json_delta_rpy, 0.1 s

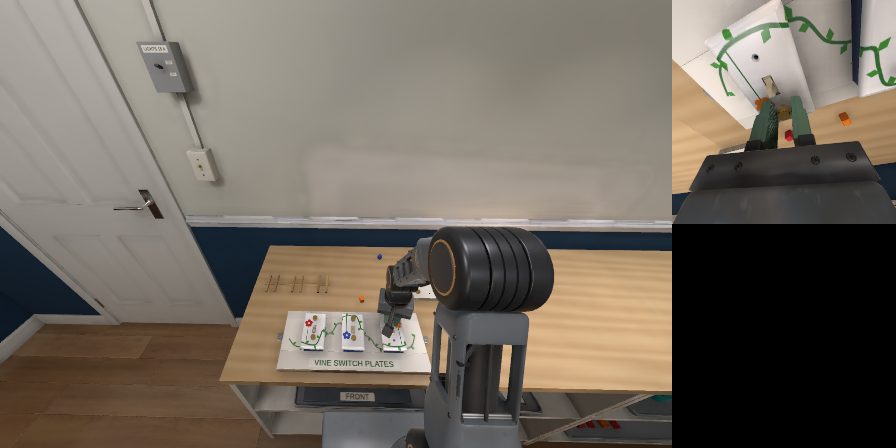R 412 -5 72, 0 0 -100, 23 97 0, 20. Base. Camera 27 167 730, 80 0 -60, 1 -100 0

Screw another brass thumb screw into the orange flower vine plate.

{"arm": {"position": {"x": 0.1, "y": 0.5, "z": 0.0}, "grip": 0.00}}
